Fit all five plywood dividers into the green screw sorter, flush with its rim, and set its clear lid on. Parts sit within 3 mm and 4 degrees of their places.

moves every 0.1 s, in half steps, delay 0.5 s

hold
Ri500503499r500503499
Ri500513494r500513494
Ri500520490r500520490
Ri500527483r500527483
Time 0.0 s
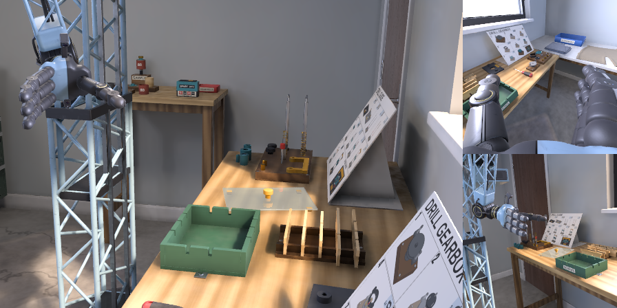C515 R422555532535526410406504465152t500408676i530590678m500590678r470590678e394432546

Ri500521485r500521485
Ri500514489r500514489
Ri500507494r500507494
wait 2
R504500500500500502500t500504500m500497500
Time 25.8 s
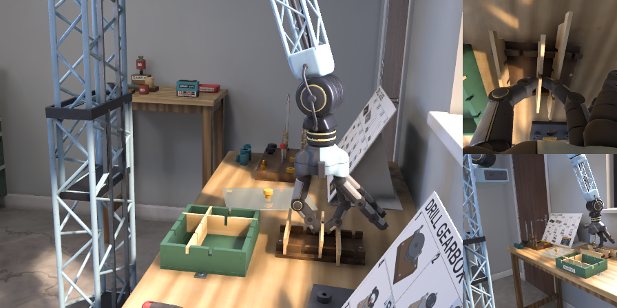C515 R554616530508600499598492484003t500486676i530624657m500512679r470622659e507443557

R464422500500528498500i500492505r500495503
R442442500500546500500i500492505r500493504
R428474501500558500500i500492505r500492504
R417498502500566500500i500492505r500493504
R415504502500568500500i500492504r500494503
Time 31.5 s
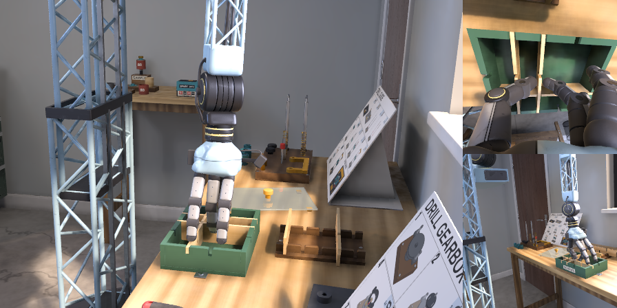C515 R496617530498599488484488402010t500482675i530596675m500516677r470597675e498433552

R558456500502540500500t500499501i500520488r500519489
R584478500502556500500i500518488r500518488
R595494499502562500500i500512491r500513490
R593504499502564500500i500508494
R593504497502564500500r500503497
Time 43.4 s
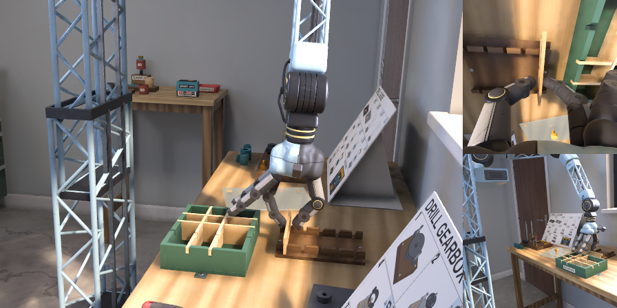C515 R536616534493600501402493517011t500481675i530622659m500516678r470622659e541445589

R500496500t500519490i500494505m500467481r500494504
R500486500t500519490i500492506m500469482r500493505
R500464500t500519491i500492506r500495503
R498440498500498500500i500494504m500469483r500498501
R485424492500484500500i500498501r500501499
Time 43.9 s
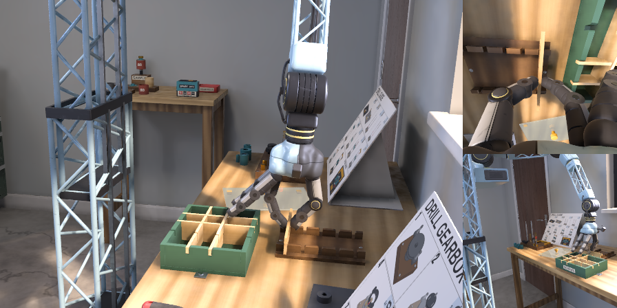C515 R536616533494600501402493517002t500486676i530622660m500511679r470621660e541445588

R469424487500466502500
R452452479500450502500
R442484476500438502500
R436502476500432504500
R436504474500432504500
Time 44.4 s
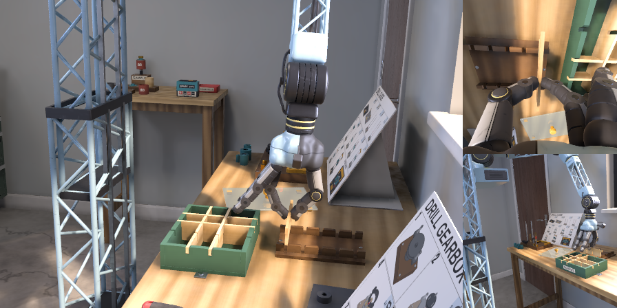C515 R536609533494600501402494516000t500487675i530608670m500510677r470605672e541439589

R438504474500434502500i500505497r500504497
R436502474500434500500
R436502474498434500500
R436504474498434502500
R438504476498434502500
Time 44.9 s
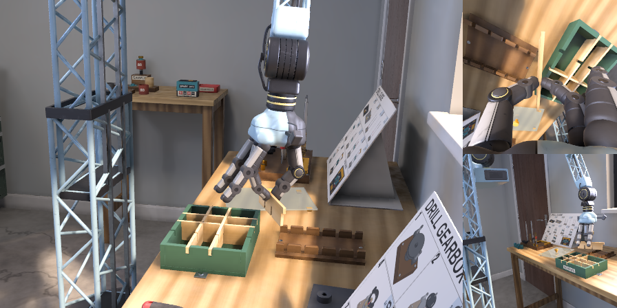C515 R525598529493600497403492476000t500487675i530603673m500510677r470603673e530425580

R442502476498436500500
R448502479498448500500
R457500484498460500500
R477500492500474500500
R490502497500488500500
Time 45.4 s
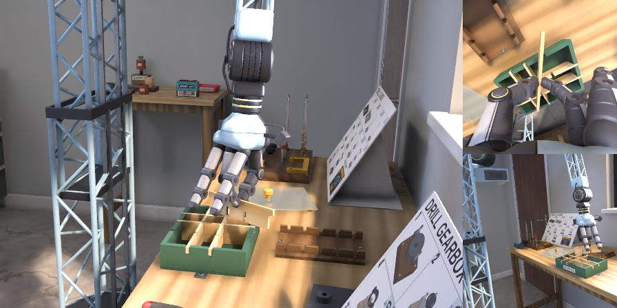C515 R506600521494599491441489420000t500487675i530608670m500510677r470601674e510421563

R498508500
R498512500
R498510500500500500500
R500506500
R500502500
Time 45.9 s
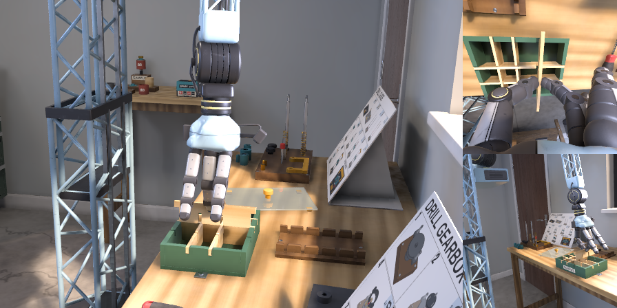C515 R495600516498599488481488403000t500487675i530608670m500510677r470601674e492419553

hold
hold
hold
hold
hold
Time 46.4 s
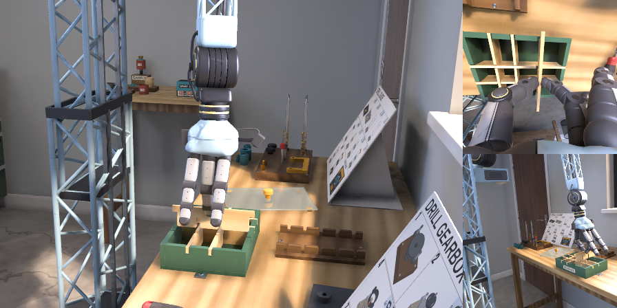C515 R494602516499599488483488402000t500487675i530608670m500510677r470601674e492422552

hold
R496504500505500494500
R492508497509498489500
R490516497507498491500
R494522499
R502528502
R502526500
R492518501
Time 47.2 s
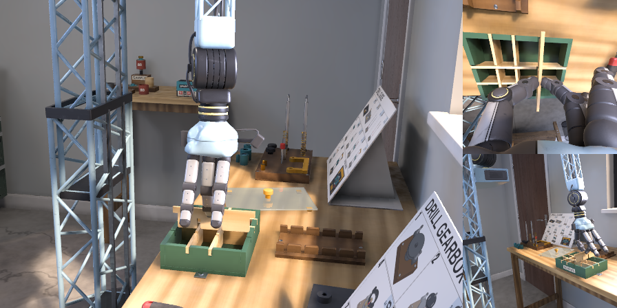C515 R494603516501599490483490402000t500487675i530608670m500510677r470601674e489422551

R486510503502502502500
R494506501501500506500
R500510502501500510500
R502514500499500510500
R502518500497500506500
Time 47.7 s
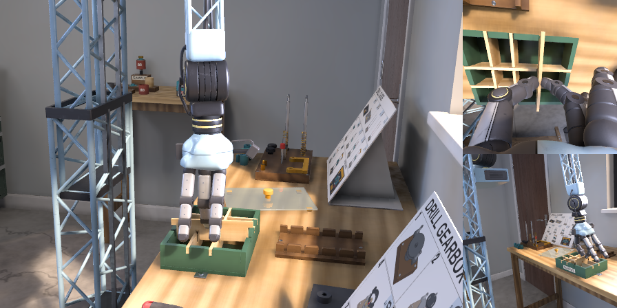C515 R493609516504600492483493402000t500487675i530608670m500510677r470601674e482427546

R502520502496500502500
R500518500494500501500
R500516500494500501500
R500512500t500515493m500476488r500505497
R500508500498500500500t500505498m500491497r500502499
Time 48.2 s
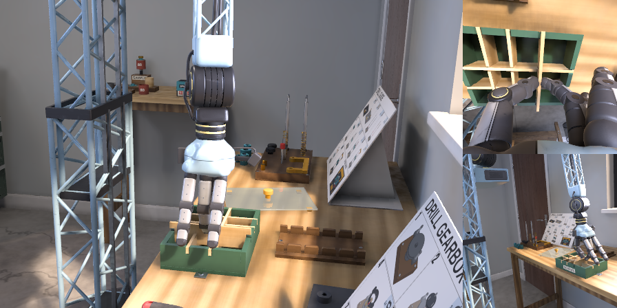C515 R493612516498600493484492402000t500487675i530608670m500510677r470601674e489430548

R500504500t500499500m500499500r500501500
Rm500501500r500499500
Rt500499500
Rm500500499r500498502
Rt500497500i500503498m500504499r500501500
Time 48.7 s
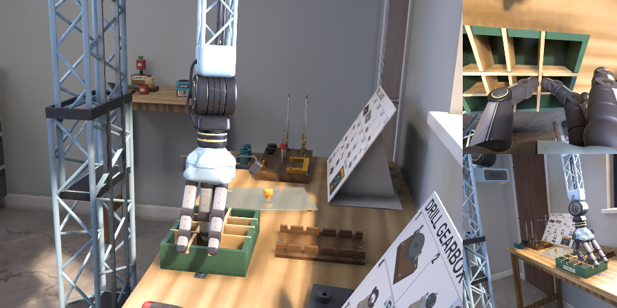C515 R493616516497599489483489402000t500487675i530608670m500510678r470602674e492435549

Rt500496500m500505500
Rt500496500m500504500r500503499
R500496500t500498500i500507495r500511492
R500492500i500510492r500511492
R500474500i500510492r500517488
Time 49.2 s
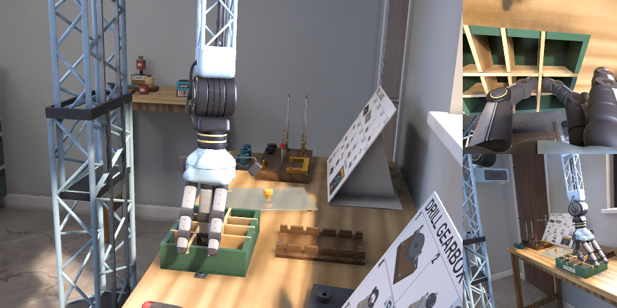C515 R493617516498599489483488402004t500485675i530608670m500512678r470600675e492435549

R500450502t500499500i500509493m500502500
R510436525499498494500t500495500i500505496m500505500r500511492
R522438558497498486500t500492501i500504496m500508501r500505496
R530458585496496478500t500490501m500509501r500505496
R536482602497494472500i500502498r500506495
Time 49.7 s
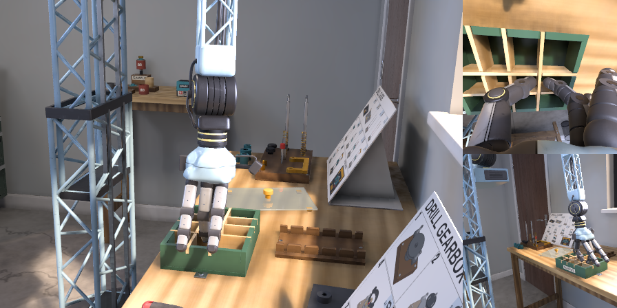C515 R493615516498599489484488402012t500481675i530616665m500517678r470607671e492435549

R541500611497494470500t500496500m500504500
R545504613497494468500i500501499
R547504613497494468500
R545504613497494468500
R543504613497494468500
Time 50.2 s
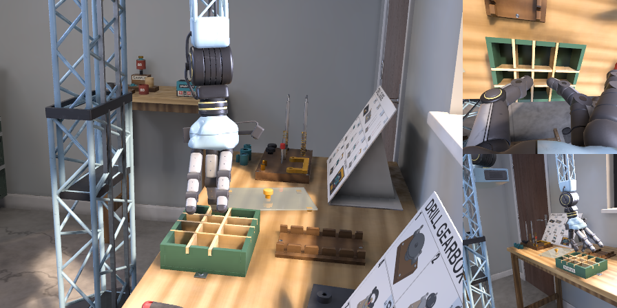C515 R497602527507599486484487402026t500475676i530623658m500524678r470620661e483420549

R543506613497494466500
R545506615497494466500
R543506615499496466500
R543512611499496468500e458626498
R540522604499494470500e485626507
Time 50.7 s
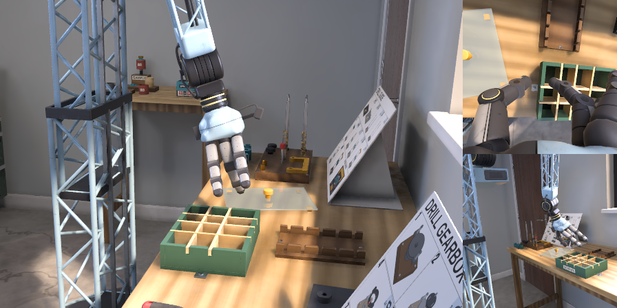C515 R510603559535592483487487402033t500471676i530625657m500528678r470625657e458430539

R534536586500496476500e493622513
R522552558500498482500e484610515
R511550533501498490500e484582515
R503532514
R500514504
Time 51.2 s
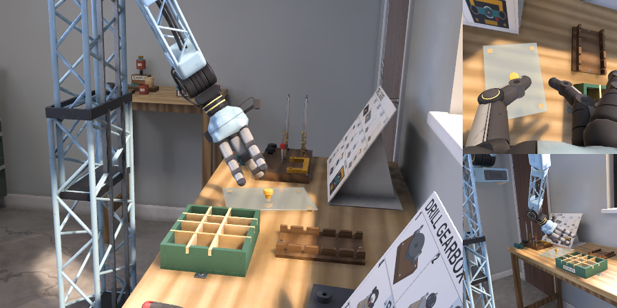C515 R521604585558580483488488401034t500471676i530625657m500528678r470625657e443458536

hold
hold
hold
R502502502
R502506504
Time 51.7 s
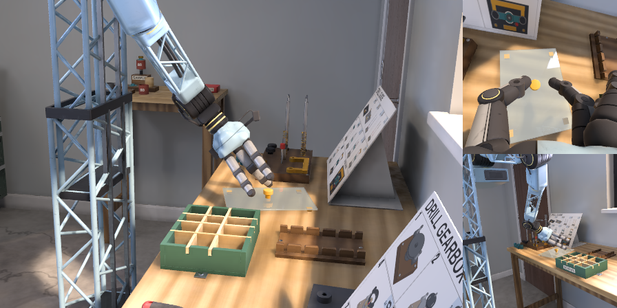C515 R527614599568571485489489401034t500471676i530625657m500528678r470625657e441481539

R503520506
R503530508
R501532506
R500528502t500502500m500497500
R498520500t500505500m500494500
R500512500
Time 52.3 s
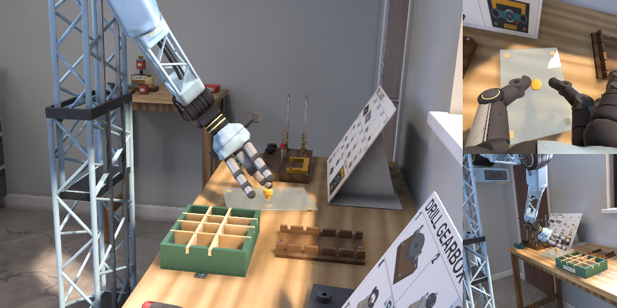C515 R527615599568571485489490401034t500471676i530625657m500528678r470625657e441482539

R500506500t500505500m500494500
R500506498t500505500m500494500
Rt500505500m500499499
Rt500505500
R500506498t500503499i500499501m500493498
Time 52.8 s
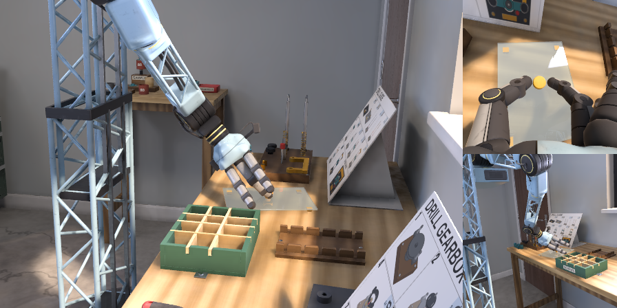C515 R528622600569571485489490401027t500473676i530625657m500524678r470625657e442488541

Rt500507497i500495505m500484495r500497503
Rt500511496i500493506m500477492r500493506
R500500498t500513495i500493506m500477491r500492506
R500492498i500492506r500492506
R500466500498500500500i500492506r500492506
R498438498t500511496i500492506m500481493r500492505
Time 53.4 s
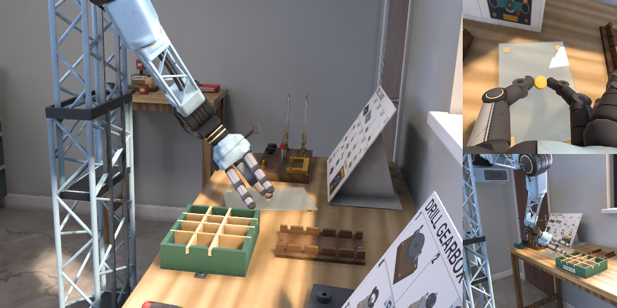C515 R528622601569571486489491401021t500477676i530624657m500522678r470625657e442489541

R495412489500506500500t500510497i500492505m500483494r500492505
R490406479502516500500t500511496i500492505m500481493r500492505
R480436454502534498500t500513495m500479491r500492505e450468493
R469474431500552498500i500494503r500492505e435516504
R466496418500560498500m500479492r500493504e433542511
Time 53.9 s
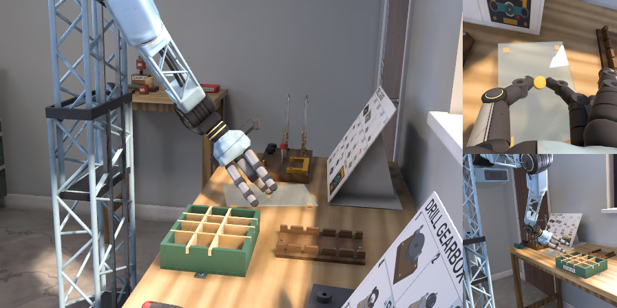C515 R528618600569571485489490401019t500477675i530613667m500520678r470613666e442487540

R466502416500562500500i500496502e440546514
R466504416498564500500i500496502r500498501e448552517
R466504416498564500500e454552518
R466504416498564500500e460554520
R466504414498564500500i500497501r500499500e464552521
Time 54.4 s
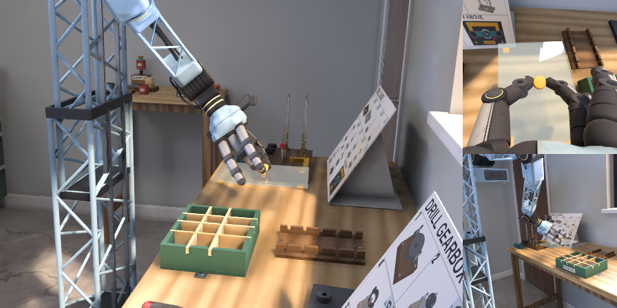C515 R522602588562571467461491408019t500477676i530602673m500519678r470600674e434476538

R466502414498566500500e470552521
R466502414500566500500e474550522
R468504412500564502500i500499500r500498501e480554524
R468504412498564502500e492546519
R468504412498562500500e518518504
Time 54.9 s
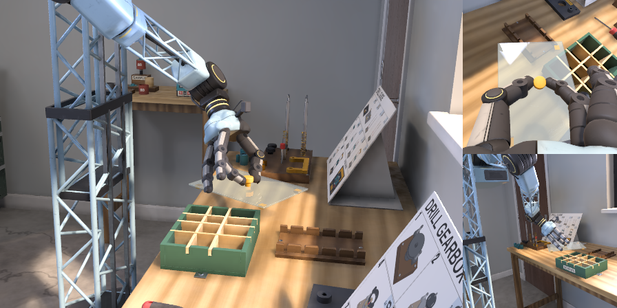C515 R512603565534571439418491444019t500477675i530597675m500519678r470598676e420487542

R470504417498560500500e524506496
R475502427500550500500e529498495
R479502446500540500500e529490491
R487500467498526502500e523490492
R496500483500512502500
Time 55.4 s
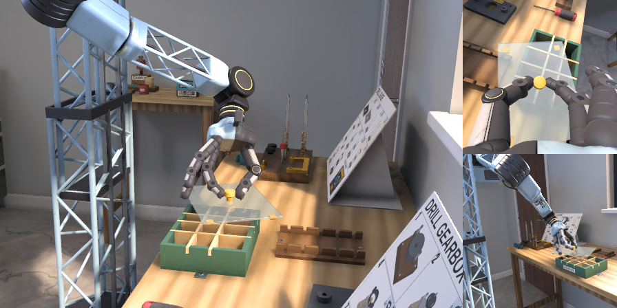C515 R503603544498572430401491493019t500477676i530594676m500519678r470596676e413499547

R499504494500504500500
R498510498
R500510500
R502506502
R500502502
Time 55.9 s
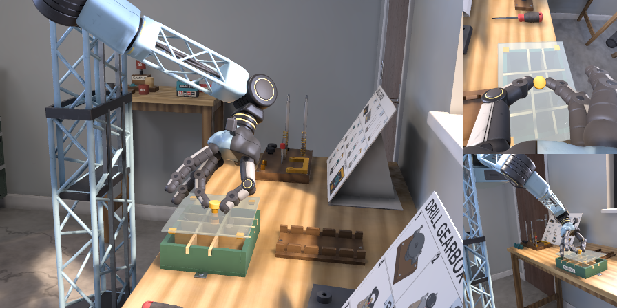C515 R496604528469571437407490534019t500477676i530594676m500519678r470596676e420498546

hold
hold
hold
R500504502
R498508502
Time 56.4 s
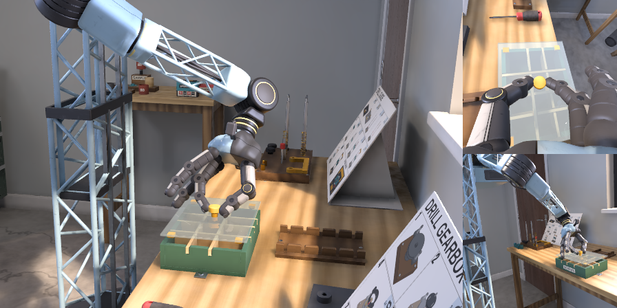C515 R496606527469571437407491535019t500477676i530594676m500519678r470596676e420499546

R498514502502500498500
R500518502
R500516502
R500512500t500510496m500485494e515494495
Rt500503499m500495498r500499500e513488493
R500502500t500499500m500501500r500499500
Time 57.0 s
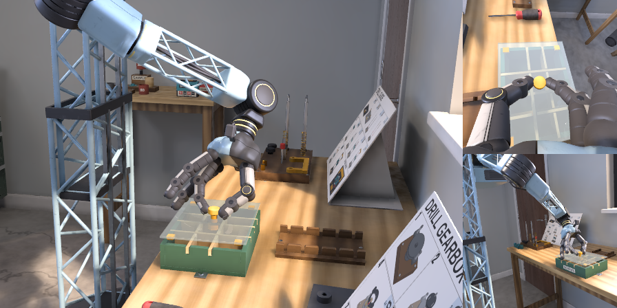C515 R496607527469571437407491535019t500477676i530594676m500519678r470596676e420500546

R500502500r500499500
Rt500499500m500501500r500500501
Rt500499500
Rt500497500m500503500
Rt500493500i500510495m500507499r500508495
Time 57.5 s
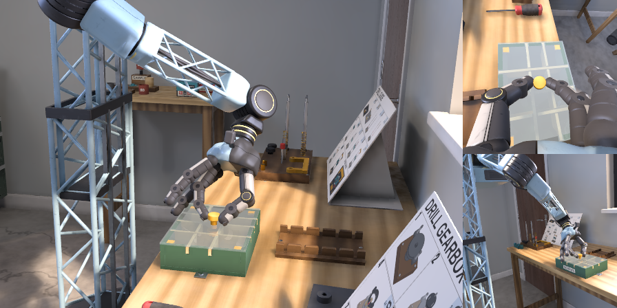C515 R496611527470572437407491535020t500477675i530594676m500520678r470596676e422500546

Rt500492501i500517491m500506500r500514492
Rt500492501i500517491r500516490
R500500500t500492501i500516490m500501500r500515490
R500496500i500514490r500511491
R502478500t500490501i500510492m500504500r500510492
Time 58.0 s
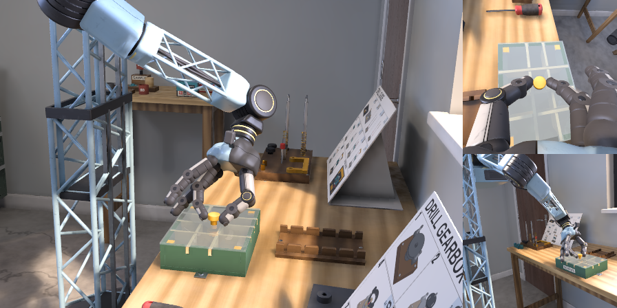C515 R496611527470572437407491535025t500475675i530595676m500523678r470597676e422499546

R502452500t500491500i500506495m500507500r500505496
R500426500t500492500i500503497m500510500
R500406500t500494500m500510500r500503497e479450486
R500404500t500498500i500501499r500502498e490434481
R500416500i500504497m500503500e508418477
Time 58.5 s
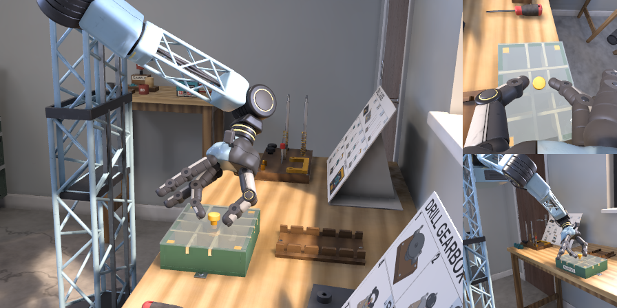C515 R496610527470572438407491535039t500466676i530620661m500528678r470618663e422499546

R500440500e516432481
R500466500i500502498e505468492
R500486500
hold
R500500500
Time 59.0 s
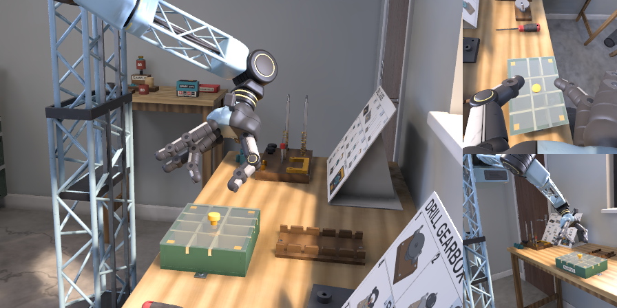C515 R496589527470572437407492535059t500457676i530622659m500540678r470624658e418487542

hold
hold
hold
hold
hold
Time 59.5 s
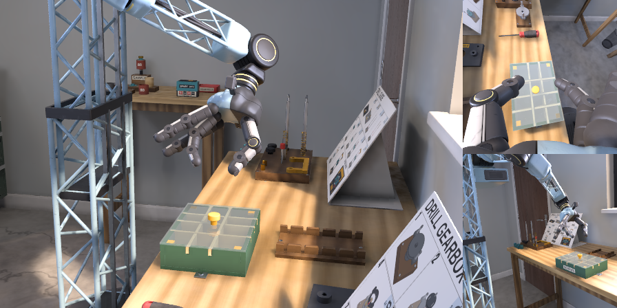C515 R496582527470572438407491535060t500457676i530625656m500540678r470624657e420478540

hold
hold
hold
hold
hold
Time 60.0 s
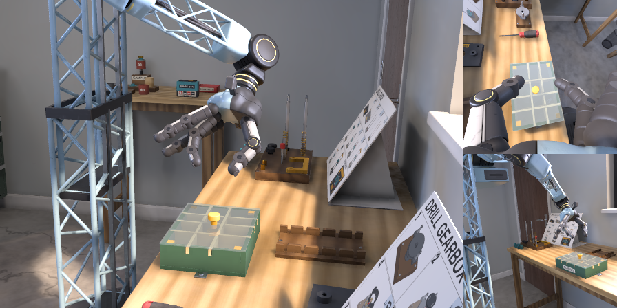C515 R496582527470572438407491535060t500457676i530625656m500540678r470624657e420478540

hold
hold
hold
hold
hold
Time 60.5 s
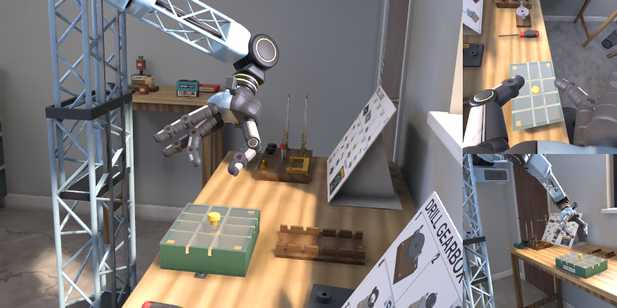C515 R496582527470572438407491535060t500457676i530625656m500540678r470624657e420478540

done
